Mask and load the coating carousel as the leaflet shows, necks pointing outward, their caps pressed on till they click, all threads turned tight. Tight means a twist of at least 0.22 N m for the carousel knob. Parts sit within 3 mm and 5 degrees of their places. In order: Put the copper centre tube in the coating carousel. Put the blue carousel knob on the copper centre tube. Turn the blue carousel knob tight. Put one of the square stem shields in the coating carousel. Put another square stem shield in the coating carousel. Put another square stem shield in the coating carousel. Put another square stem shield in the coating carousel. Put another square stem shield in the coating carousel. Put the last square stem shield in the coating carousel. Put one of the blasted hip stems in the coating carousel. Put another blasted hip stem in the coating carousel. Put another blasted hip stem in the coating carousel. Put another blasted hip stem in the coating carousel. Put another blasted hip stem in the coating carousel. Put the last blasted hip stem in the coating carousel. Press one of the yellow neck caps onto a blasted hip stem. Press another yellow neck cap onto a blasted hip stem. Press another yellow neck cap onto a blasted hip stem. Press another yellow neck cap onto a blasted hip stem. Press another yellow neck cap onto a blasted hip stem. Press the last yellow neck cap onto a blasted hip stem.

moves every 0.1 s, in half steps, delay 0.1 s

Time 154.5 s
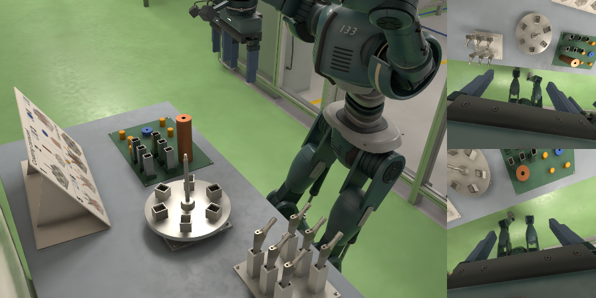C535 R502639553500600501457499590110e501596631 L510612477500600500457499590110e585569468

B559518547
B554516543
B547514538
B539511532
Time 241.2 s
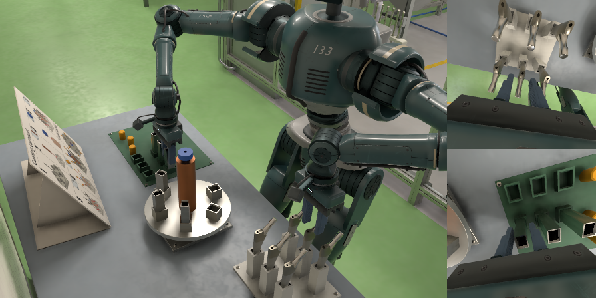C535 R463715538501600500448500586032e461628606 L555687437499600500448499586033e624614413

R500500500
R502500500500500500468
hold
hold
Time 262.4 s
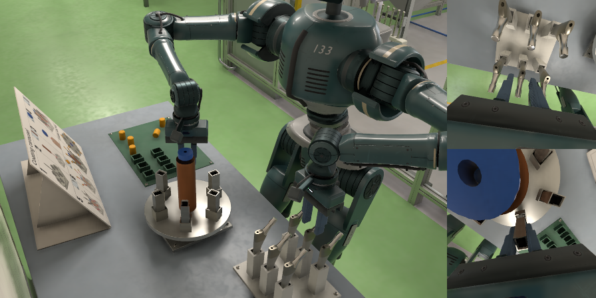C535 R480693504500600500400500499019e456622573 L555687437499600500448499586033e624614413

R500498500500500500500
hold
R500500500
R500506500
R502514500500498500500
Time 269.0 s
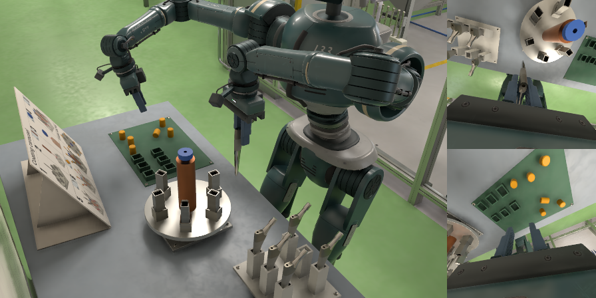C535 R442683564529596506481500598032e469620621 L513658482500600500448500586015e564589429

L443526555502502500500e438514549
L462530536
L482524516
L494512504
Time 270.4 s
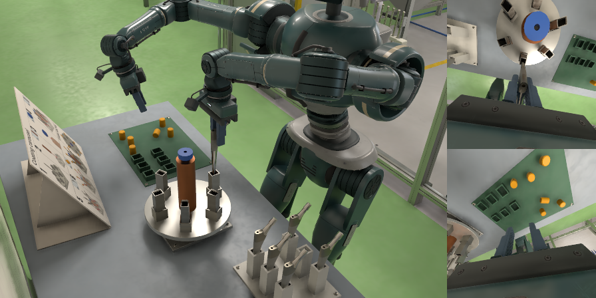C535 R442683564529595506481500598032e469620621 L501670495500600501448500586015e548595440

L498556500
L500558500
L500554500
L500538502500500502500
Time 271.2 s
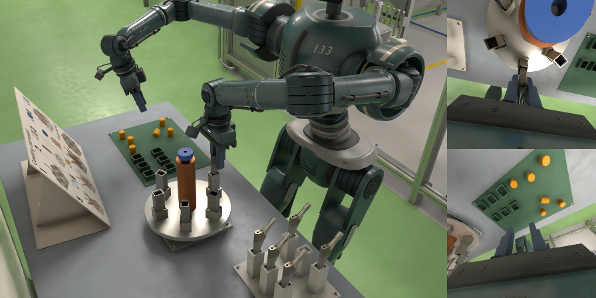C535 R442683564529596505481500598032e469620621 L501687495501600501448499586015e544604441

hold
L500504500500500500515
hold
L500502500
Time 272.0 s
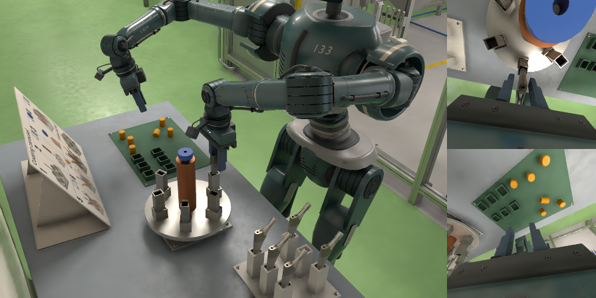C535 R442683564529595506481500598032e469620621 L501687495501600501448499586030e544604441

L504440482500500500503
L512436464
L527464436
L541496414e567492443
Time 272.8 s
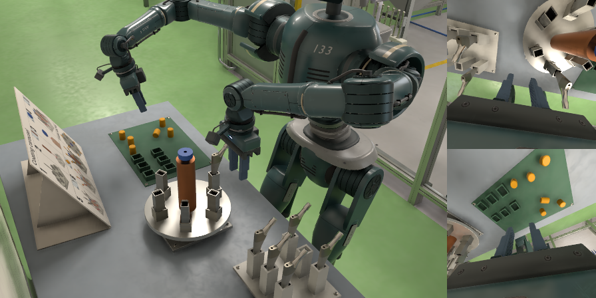C535 R442683564529595505481500598032e469620621 L516677470500600501448499586033e566598424

L585512437e600506461
L587514441e604508469
L591514445e610518475
L586516449e612526481
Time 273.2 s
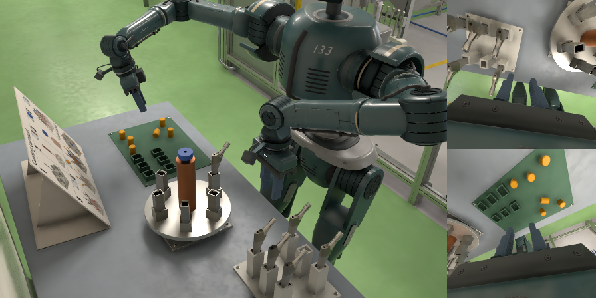C535 R442683564529595505481500598032e469620621 L535680457499600501448499586033e589600415

L568524459500498500500e590528491
L546532472
L522524488
L506512496
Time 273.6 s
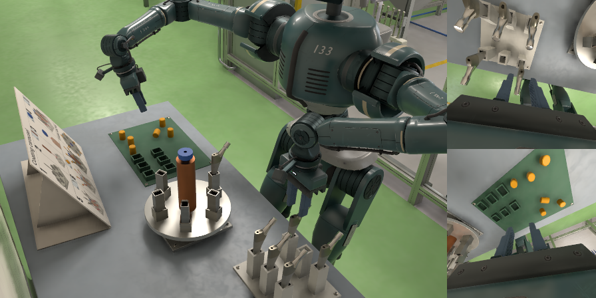C535 R442683564529595505481500598032e469620621 L548685449498600501448498585033e609606412

hold
hold
hold
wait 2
L498514502e496514496
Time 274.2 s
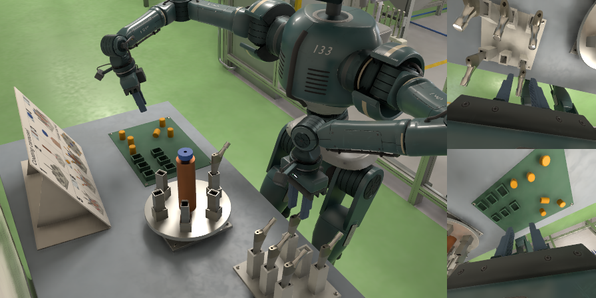C535 R442683564529596506481500598032e469620621 L548686449499600501448499585033e609607412

L498530502500502502500e492528496
L500542500e492528496
L500546500
L500542500
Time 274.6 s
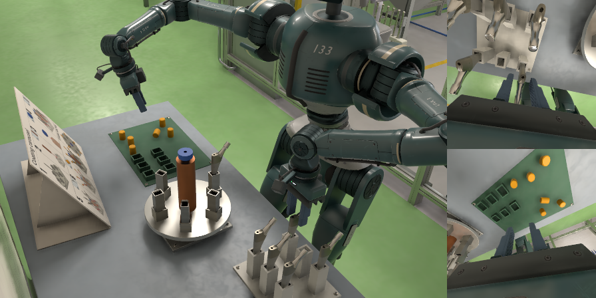C535 R442683564529596506481500598032e469620621 L548693449498600500448498586033e608611411

L500530500
L500514500
L500504500
hold
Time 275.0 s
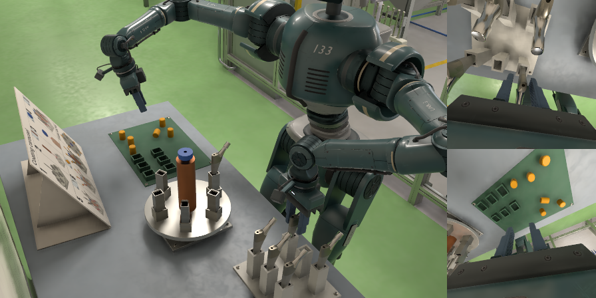C535 R442683564529595506481500598032e469620621 L548699449498600501448498586033e606614411

L500500500500500500466
hold
hold
hold
hold
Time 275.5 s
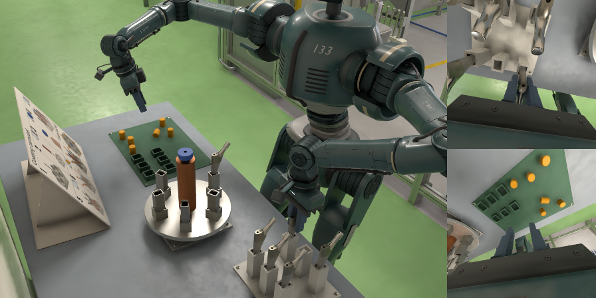C535 R442683564529595506481500598032e469620621 L548699449498600501448498586016e606614411

hold
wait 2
L500482500
L500462500
L500440502
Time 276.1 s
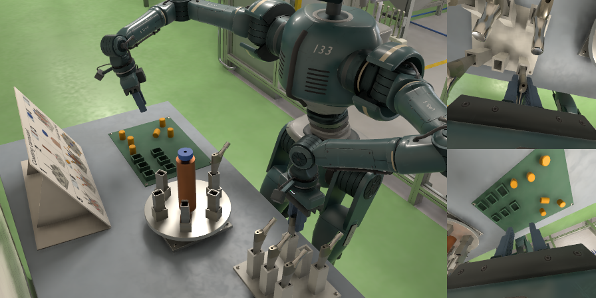C535 R442683564529595506481500598032e469620621 L548697449498600501448498586015e607614411

L500424502
L500408500500496500500
L496404502500492498500e510460510
L474412510500482498500e478452510
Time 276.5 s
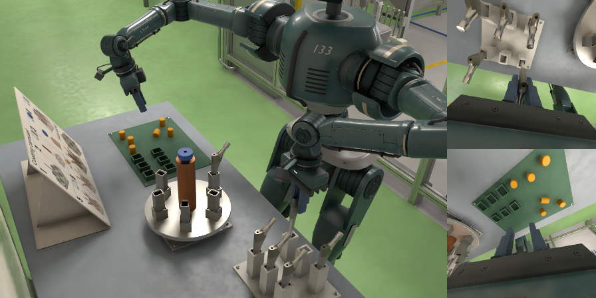C535 R442683564529595506481500598032e469620621 L548681449497600500447498585015e612608412

L446428517500474500500e444450509
L424456527500470500500e414456511
L412482537500468500500e396464517
L410492547500468500500e390470525
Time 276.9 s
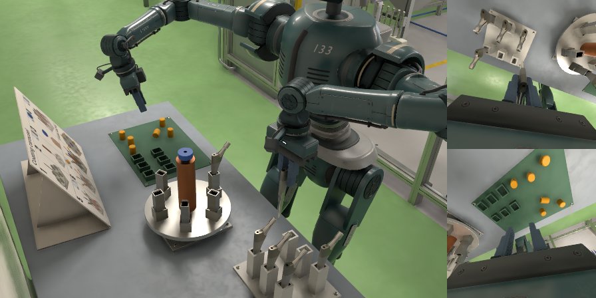C535 R442683564529596506481500598032e469620621 L537666453498600500433499575015e601598414

L413492555500468502500e396474533
L419492561500470502500e402480539
L423494565500470500500e406484545
L423492569502468502500e412486551
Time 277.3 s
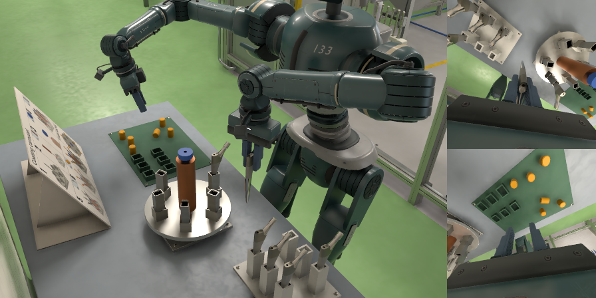C535 R442683564529596506481500598032e469620621 L518664465499600500417500556015e577592421

L425492571502468502500e417488557
L429492571500470502500
L431492575500470500500
L433492577500468500500
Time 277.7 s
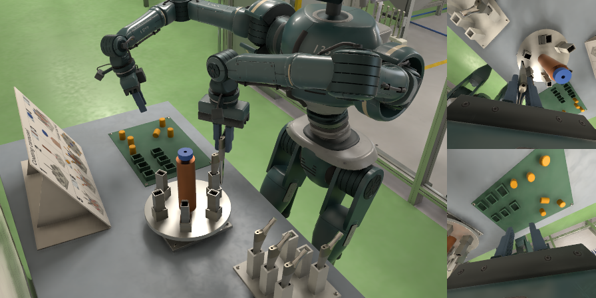C535 R442683564529596506481500598032e469620621 L502662480500600500406500535015e558589434

L435492575500468502500
L437494575502470502500
L439498571502472502500e449504576
L451510558500478502500
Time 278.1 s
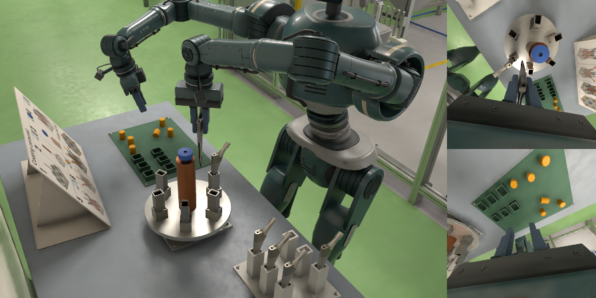C535 R442683564529596506481500598032e469620621 L488661497500600501401500511015e543590450

L468520538500484502500
L484518518
L494508504
hold
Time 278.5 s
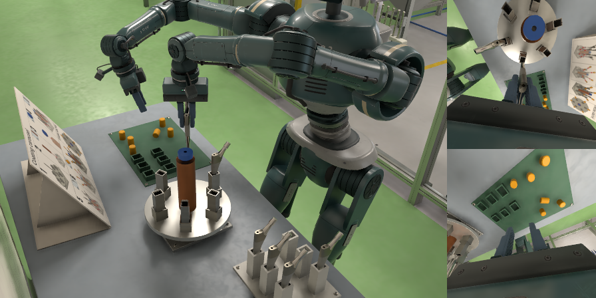C535 R442683564529595506481500598032e469620621 L480664506500600501400500499015e537593460

L500500498
L500500498
L500500498500498500500
hold
hold
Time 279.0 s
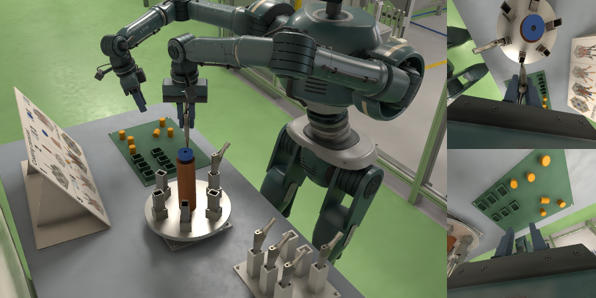C535 R442683564529595506481500598032e469620621 L480664506499600501400499498015e537593460

L502512500
L502526498
L502538498502500500500
L500546500
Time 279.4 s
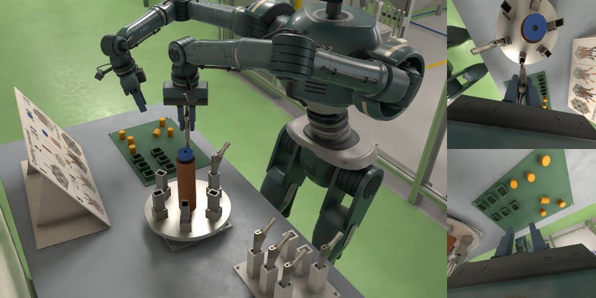C535 R442683564529595506481500598032e469620621 L480667506500600501400500498015e536594459

L500552500
L500556500
L500556500
L500552502
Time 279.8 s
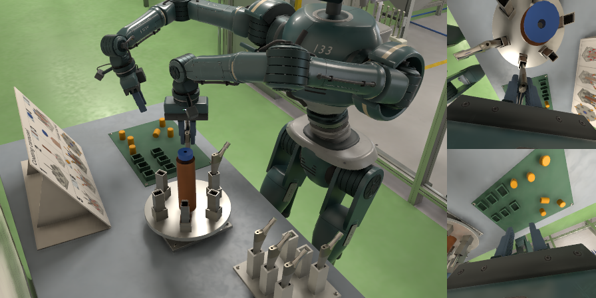C535 R442683564529596506481500598032e469620621 L480678506500600502400500498015e534600459

L498538502
L498524500
hold
hold
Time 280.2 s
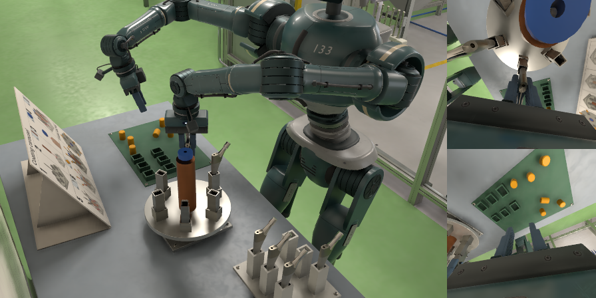C535 R442683564529595506481500598032e469620621 L480687506499600502400500498015e533605460

hold
L502504500500500500515
hold
hold
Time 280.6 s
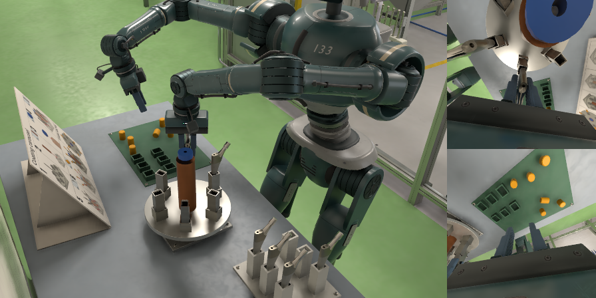C535 R442683564529596506481500598032e469620621 L480688506499600502400499498021e533605460

hold
L500496500
L500478500
L500456498
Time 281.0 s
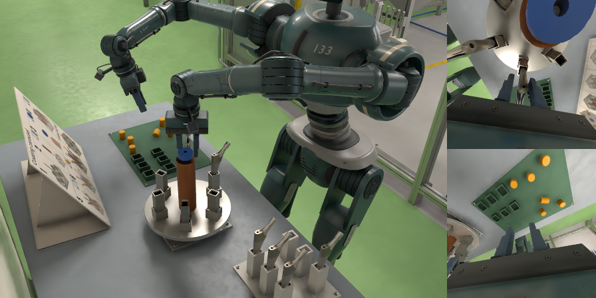C535 R442683564529595506481500598032e469620621 L480687506499600502400499498030e533605459

L502430498500504500500e514456498
L508410496498508500503e520450494
L522404490498512500500e530446482
L538408482500516500500
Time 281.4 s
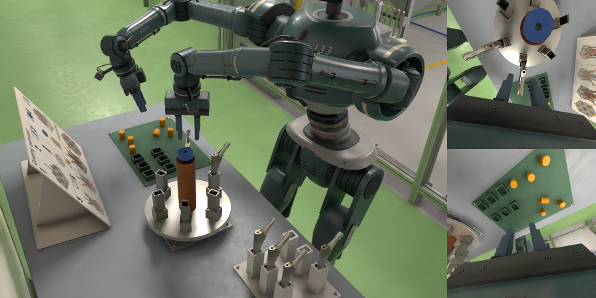C535 R442683564529595506481500598032e469620621 L481670506499600501400499502033e536597458

L552414474500516500500
L564426471500516498500
L572434467500518498500
L578442463500518498500
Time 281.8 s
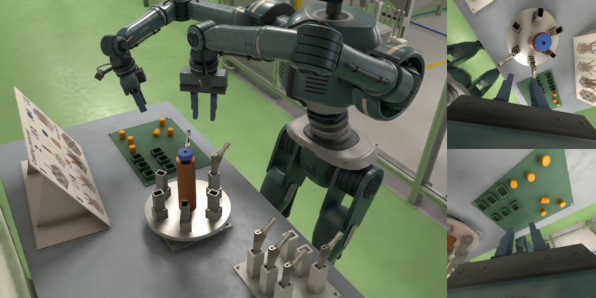C535 R442683564529595505481500598032e469620621 L493652500499600501401499515033e546586450

L580446461500516498500e570470451
L582448459498516498500e574472453
L584448459498518498500e576480453
L582450457500518498500e578488455
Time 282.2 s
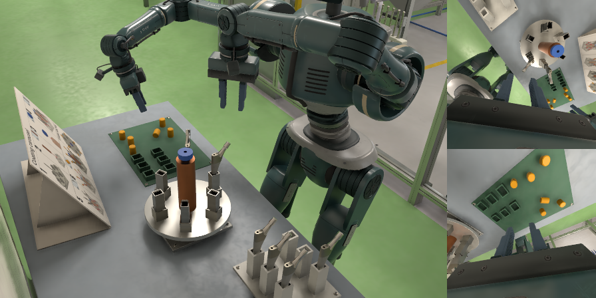C535 R442683564529595505482500598032e469620621 L511640491499600501404498528033e562579439

L578450453500518498500e582496457
L576448451500516498500e580500461
L573446447500516498500e580506465
L565446441500518498500e578512469
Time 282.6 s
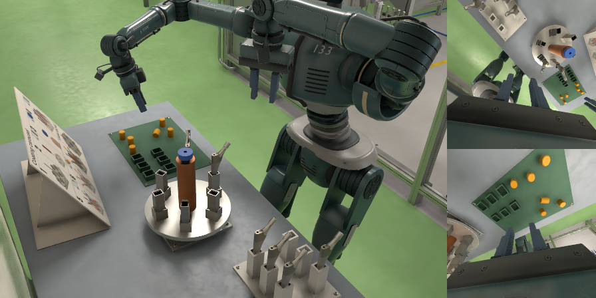C535 R442683564529595505482500598032e469620621 L528628481499600501408498540033e580577429

L545446428500518498500e566518473
L525450418500516498500e550522476
L497464410500516498500e528524480
L473486406498518498500e508526484
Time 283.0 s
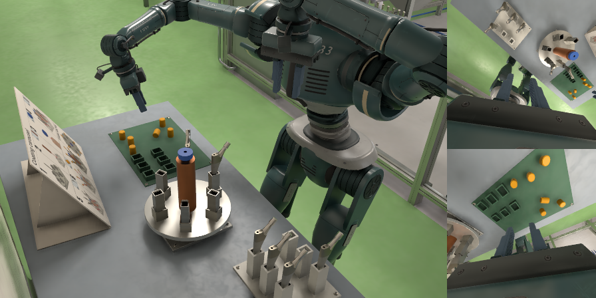C535 R442683564529596505481500598032e469620621 L537617465499600501414498552033e595581423

L465522410498518498500e500532482
L469554420500516500500
L475576436500516500500
L480592450498518500500
